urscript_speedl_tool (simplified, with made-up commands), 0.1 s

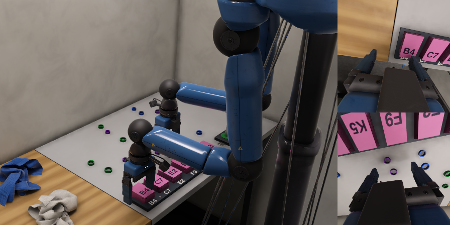R 38 898 1471, 0 100 0, -63 0 -78, 94. L -48 899 1166, 0 100 0, 63 0 78, 94. Base. Camera 966, 2 46 89, 100 -5 0

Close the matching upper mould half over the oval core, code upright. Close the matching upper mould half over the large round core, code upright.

halt
